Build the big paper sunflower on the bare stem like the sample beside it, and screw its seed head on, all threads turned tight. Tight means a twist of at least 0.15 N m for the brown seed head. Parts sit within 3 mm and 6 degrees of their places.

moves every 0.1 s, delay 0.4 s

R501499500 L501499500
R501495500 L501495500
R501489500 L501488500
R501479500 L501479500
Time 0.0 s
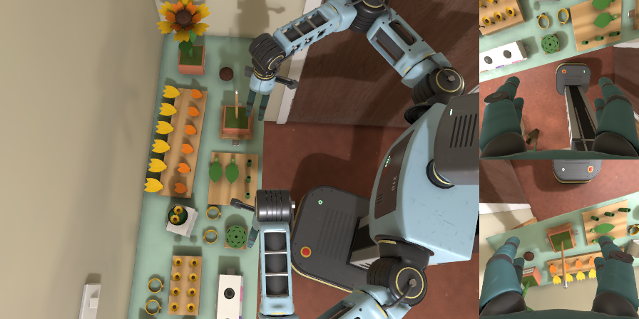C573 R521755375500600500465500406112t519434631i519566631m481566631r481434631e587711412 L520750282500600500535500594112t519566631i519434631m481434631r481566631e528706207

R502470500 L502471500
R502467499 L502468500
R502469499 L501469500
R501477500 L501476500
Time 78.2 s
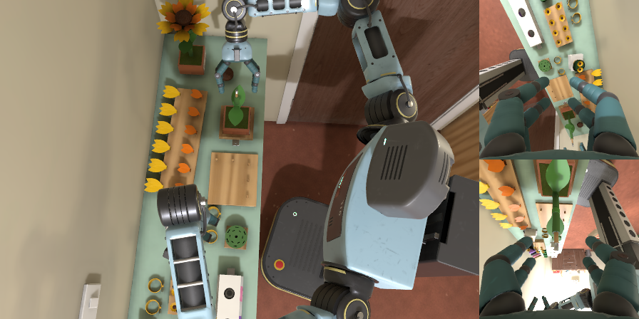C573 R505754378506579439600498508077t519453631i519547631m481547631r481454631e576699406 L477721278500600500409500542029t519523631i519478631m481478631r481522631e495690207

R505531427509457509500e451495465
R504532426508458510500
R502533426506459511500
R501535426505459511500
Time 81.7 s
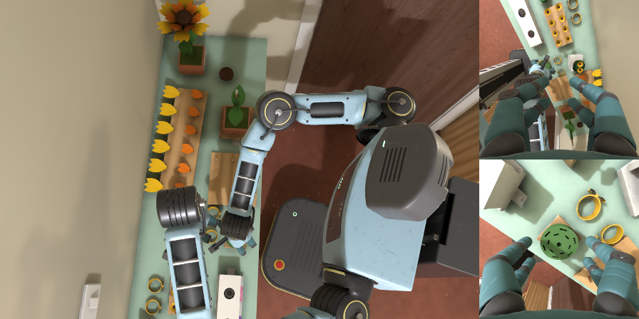C573 R501802280500600500439500579077t519453631i519547631m481547631r481454631e527711343 L477721278500600500409500542029t519523631i519478631m481478631r481522631e495690207

R501516500e501521500
R501509500e501516501
Re501509503
hold
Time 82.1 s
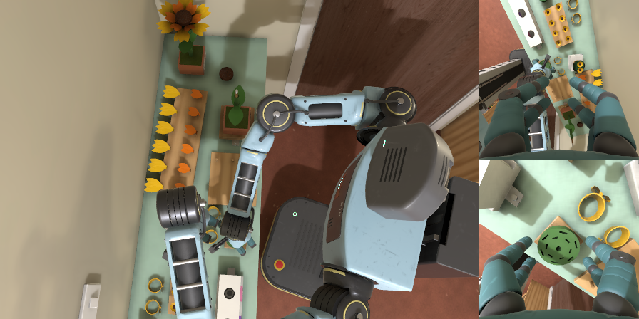C573 R501808280501600500439501579077t519453631i519547631m481547631r481454631e527718343 L477721278500600500409500542029t519523631i519478631m481478631r481522631e495690207

hold
hold
hold
hold
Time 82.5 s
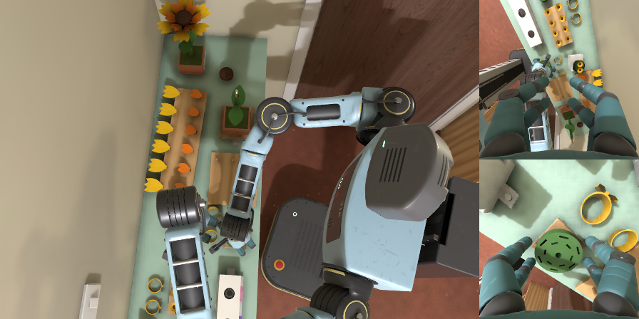C573 R501811280501600500439500579077t519453631i519547631m481547631r481454631e527722344 L477721278500600500409500542029t519523631i519478631m481478631r481522631e495690207

hold
Rt500511500i500489500m500489500r500511500
hold
Rt500501500i500499500m500499500r500502500
Rt500503499i500494499m500493499r500508499
Rt500507499i500489499m500489499r500512499
Rt500511499i500484498m500484498r500516498
hold
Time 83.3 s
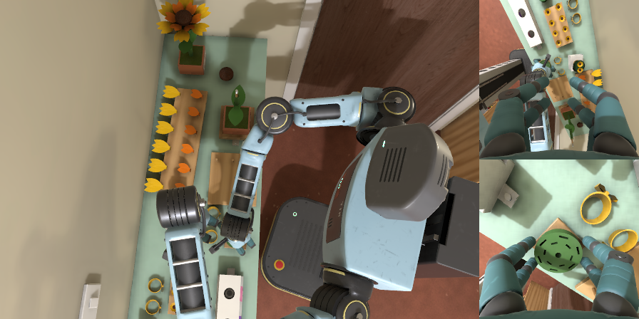C573 R501811280500600500439500579061t519462631i519539631m481539631r481461631e527722344 L477721278500600500409500542029t519523631i519478631m481478631r481522631e495690207

Rt500507499
R501495501
R501487501
R502478502
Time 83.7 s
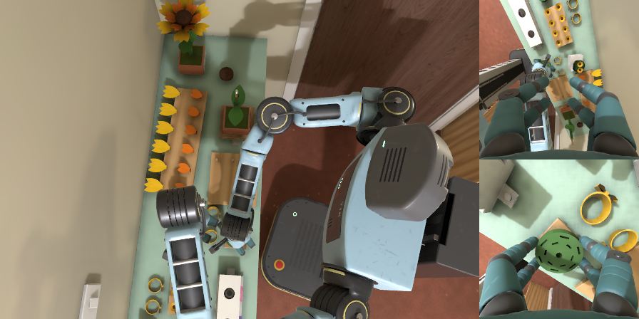C573 R501811280500600500439500579057t519463631i519536631m481536631r481464631e527722344 L477721278500600500409500542029t519523631i519478631m481478631r481522631e495690207

R502470505500501500500
R503463514500504500500
R504456527500509500500
R506451540500513500500
R506448551501517500500
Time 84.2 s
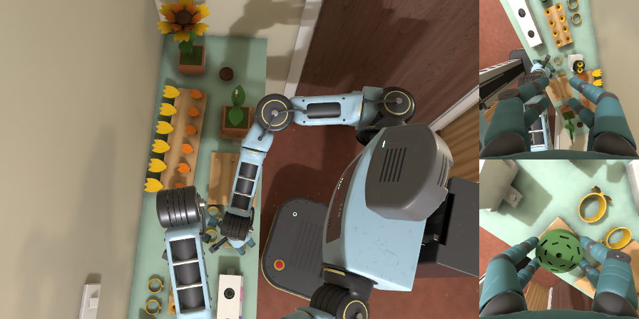C573 R501805281500600500439500579056t519464631i519536631m481536631r481464631e527718346 L477721278500600500409500542029t519523631i519478631m481478631r481522631e495690207

R507448559501519500500
R506449564501520499500
R506450566500519499500
R505452567500518499500
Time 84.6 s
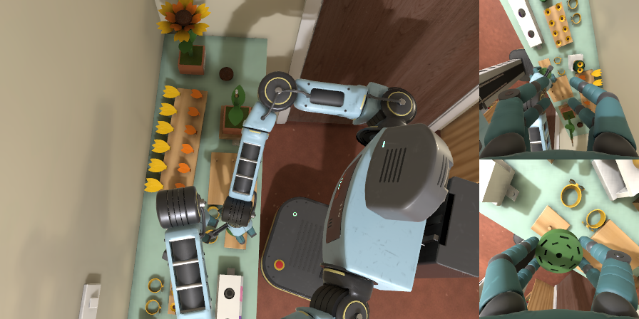C573 R502790292499600499449500586056t519464631i519536631m481536631r481464631e529708359 L477721278500600500409500542029t519523631i519478631m481478631r481522631e495690207

R504454569501518499500
R504456570501518499500e544481546
R503458571501518499500
R502460572501518499500
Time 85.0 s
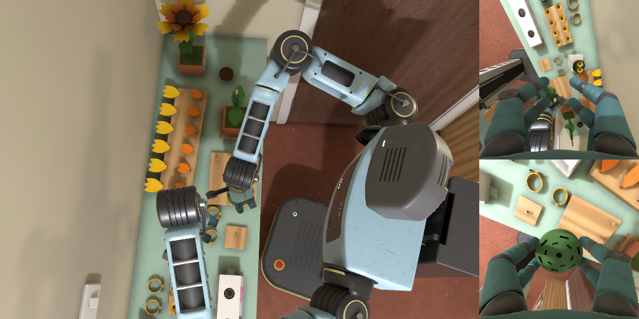C573 R504771315499600499471501596056t519464631i519536631m481536631r481464631e540698378 L477721278500600500409500542029t519523631i519478631m481478631r481522631e495690207

R501462573501519499500
R499463574501520499500
R498466573501521499500
R497470572501522499500e534499517
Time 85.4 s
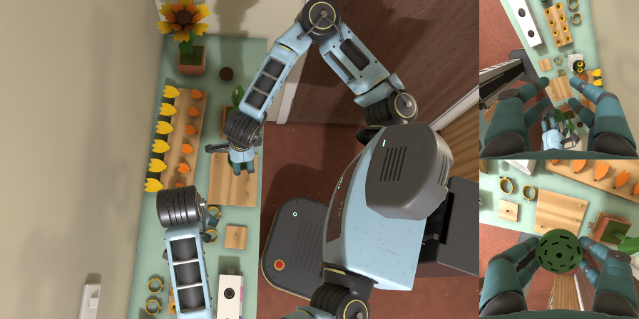C573 R505759336499600499489501599056t519464631i519536631m481536631r481464631e555693393 L477721278500600500409500542029t519523631i519478631m481478631r481522631e495690207

R497476566501522500500e527499512
R497483558501521500500
R497491545501517500500
R497500532501513499500
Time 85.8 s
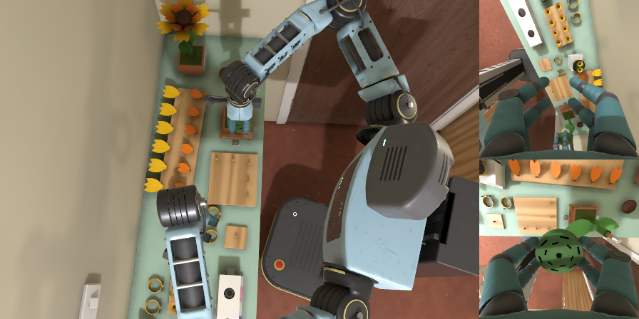C573 R505748360500600499512501599056t519464631i519536631m481536631r481464631e569693401 L477721278500600500409500542029t519523631i519478631m481478631r481522631e495690207

R498506520
R500510510501504500500
R501509503
R501506500
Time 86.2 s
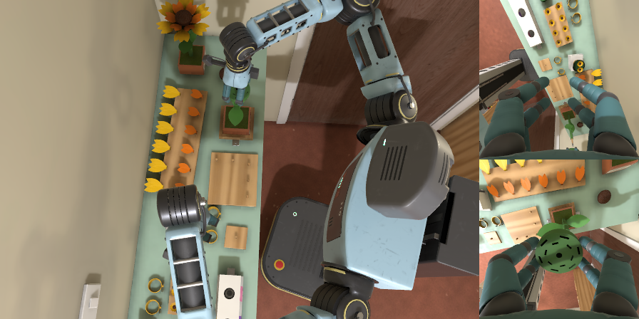C573 R504744376500600499532501595056t519464631i519536631m481536631r481464631e575693404 L477721278500600500409500542029t519523631i519478631m481478631r481522631e495690207

R501503499
hold
hold
hold
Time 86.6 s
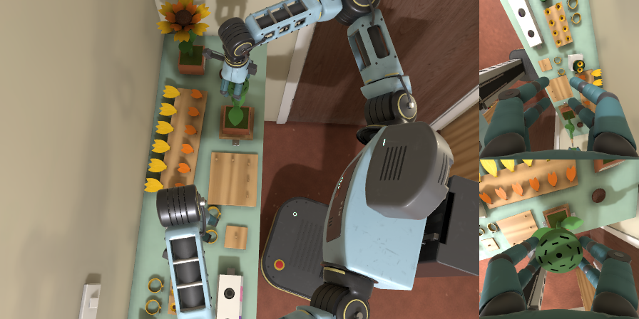C573 R503747379500600500535500594056t519464631i519536631m481536631r481464631e576695405 L477721278500600500409500542029t519523631i519478631m481478631r481522631e495690207

hold
hold
R501499500
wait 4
R501499498
hold
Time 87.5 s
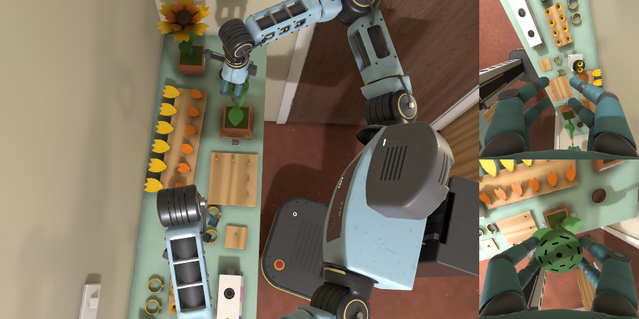C573 R503747379500600500535500594056t519464631i519536631m481536631r481464631e576695405 L477721278500600500409500542029t519523631i519478631m481478631r481522631e495690207

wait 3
R501501499
R501503499500500501500
R501504499
R501504499
R501504499
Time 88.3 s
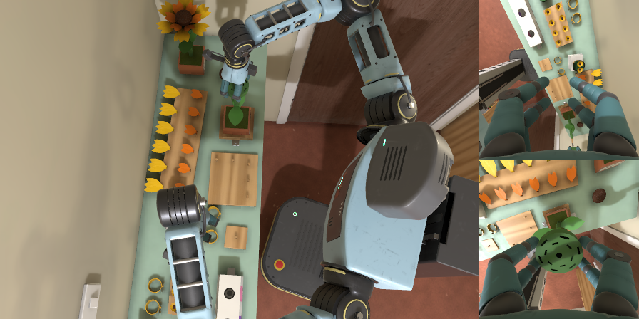C573 R503747379500600500535500594056t519464631i519536631m481536631r481464631e576695405 L477721278500600500409500542029t519523631i519478631m481478631r481522631e495690207

R501504499
hold
hold
hold
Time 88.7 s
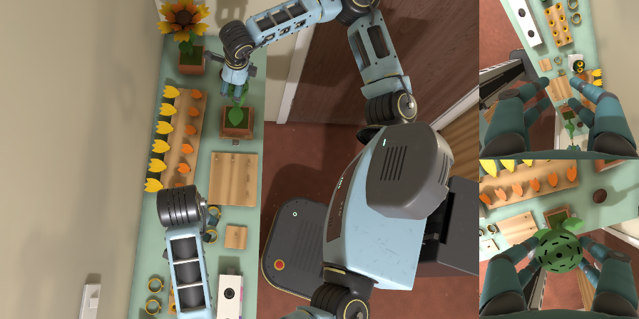C573 R503749378499600500535500594056t519464631i519536631m481536631r481464631e576695405 L477721278500600500409500542029t519523631i519478631m481478631r481522631e495690207

R501500500
hold
hold
R501507499
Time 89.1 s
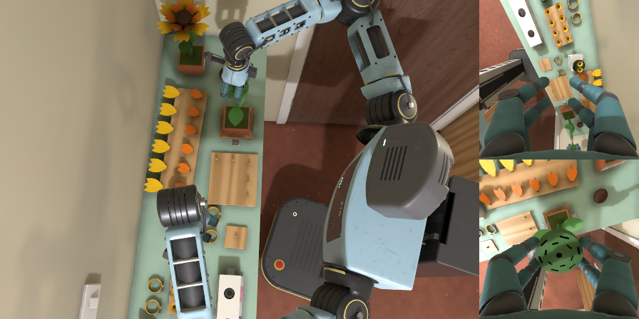C573 R503750378499600500535500594056t519464631i519536631m481536631r481464631e576695405 L477721278500600500409500542029t519523631i519478631m481478631r481522631e495690207

R501515499
R501520499
R501520499
R501517499
R501510500
hold
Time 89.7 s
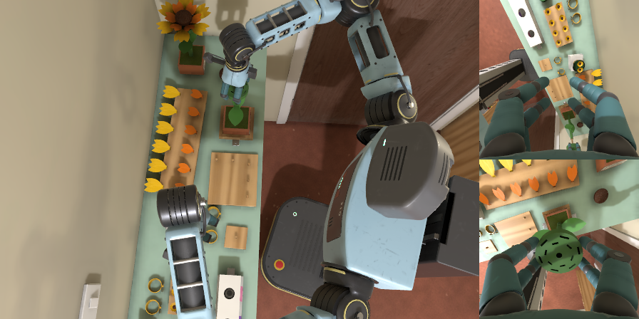C573 R503753378499600500535500594056t519464631i519536631m481536631r481464631e576697405 L477721278500600500409500542029t519523631i519478631m481478631r481522631e495690207

hold
hold
hold
hold
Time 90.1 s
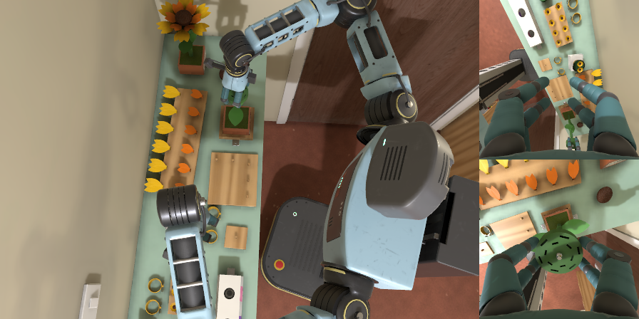C573 R503758378499600500535500594056t519464631i519536631m481536631r481464631e575698406 L477721278500600500409500542029t519523631i519478631m481478631r481522631e495690207

hold
hold
hold
R501500499t500503500i500494499m500494499r500507499
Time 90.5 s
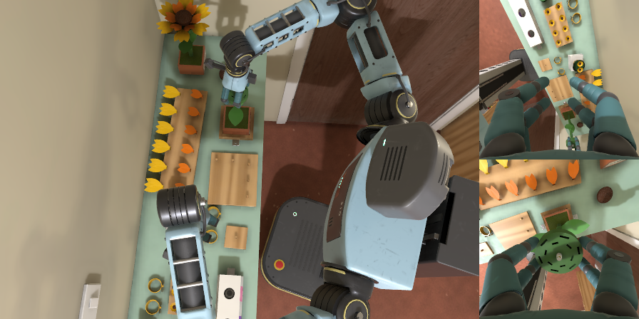C573 R503758378499600500535500594056t519464631i519536631m481536631r481464631e576698406 L477721278500600500409500542029t519523631i519478631m481478631r481522631e495690207

Rt500499500i500499500m500499500r500499500
Rt500498500i500502500m500502500r500498500
Rt500496500i500504500m500504500r500496500
Rt500492500i500508500m500508500r500492500
Ri500508500m500508500
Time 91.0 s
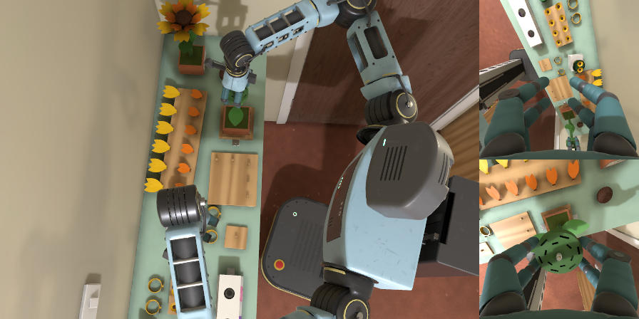C573 R503758378499600500535500594057t519463631i519537631m481537631r481464631e576698406 L477721278500600500409500542029t519523631i519478631m481478631r481522631e495690207

Rt500496500i500505500m500505500r500495500
hold
R501494499
R501485499
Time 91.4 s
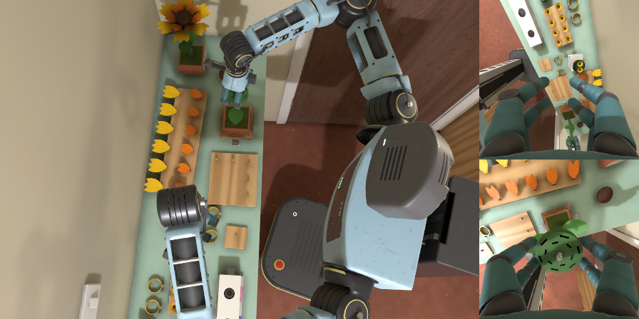C573 R503758378499600500535500594069t519457631i519542631m481542631r481458631e575698406 L477721278500600500409500542029t519523631i519478631m481478631r481522631e495690207

R504476498
R509470497e506489499
R519468493e512488500
R531466489
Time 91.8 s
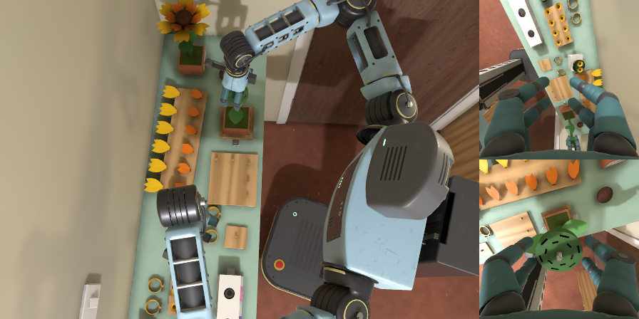C573 R503757378499600500535500594074t519455631i519545631m481545631r481455631e576698406 L477721278500600500409500542029t519523631i519478631m481478631r481522631e495690207

R538468486
R538472487
R531478490
R521485493500501499500
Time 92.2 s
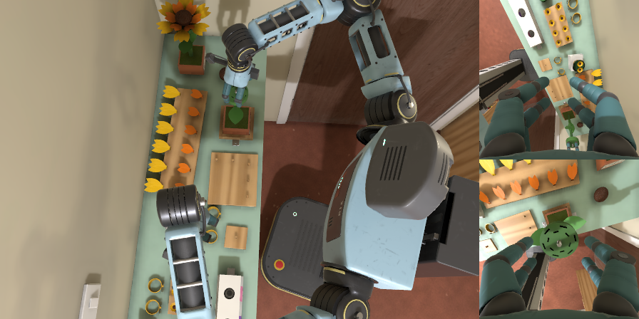C573 R507748377499600500535500594074t519455631i519545631m481545631r481455631e580695406 L477721278500600500409500542029t519523631i519478631m481478631r481522631e495690207

R512491496
hold
hold
hold
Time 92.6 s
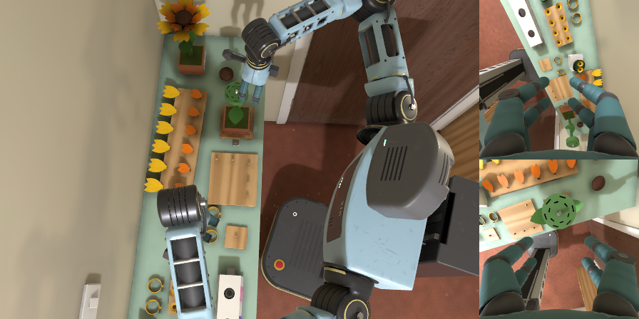C573 R518739373498600500535500594074t519455631i519545631m481545631r481455631e587694407 L477721278500600500409500542029t519523631i519478631m481478631r481522631e495690207

R501499499 L501499499
R501494499e499494499 L501494499e499496501
R501487499e499486499 L501487499e499488501
R501481499e499480500 L501481499e499481501
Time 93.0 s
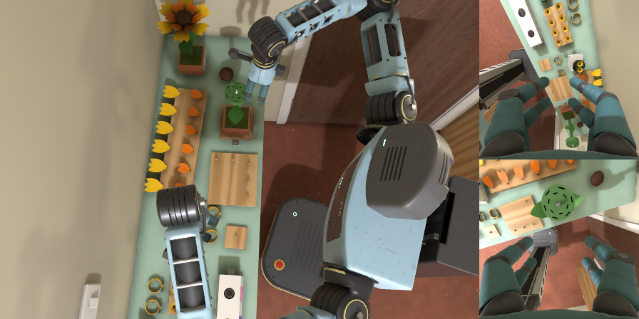C573 R520737372499600500536500593074t519455631i519545631m481545631r481455631e588694407 L477721278500600500409500542029t519523631i519478631m481478631r481522631e495690207

R501480499e499479500 L501480499e499480501
R501486499e499485500 L501486499e499486501
hold
hold
hold
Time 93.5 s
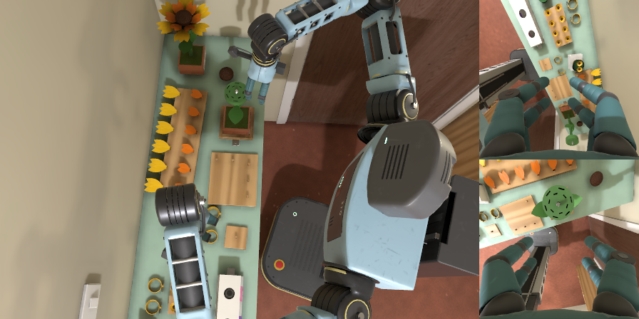C573 R520733372499600500536500593074t519455631i519545631m481545631r481455631e587689407 L477717278500600500409500542029t519523631i519478631m481478631r481522631e495685207

hold
hold
hold
B502499495
